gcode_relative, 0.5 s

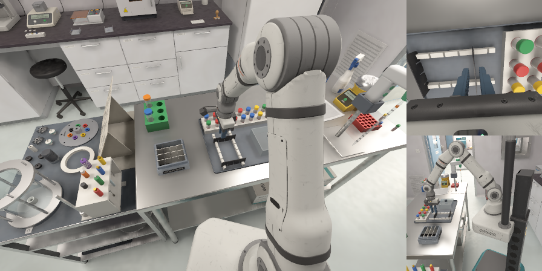R 526 202 70, 0 0 -100, 90 44 0, 18. Base. Head 13 51. Camera -2 167 700, 61 14 -78, 23 -97 0

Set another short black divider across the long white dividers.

G91 G1 X0.7 Y-0.1 Z-27.2 A0.0 B0.0 C0.0 S0.0
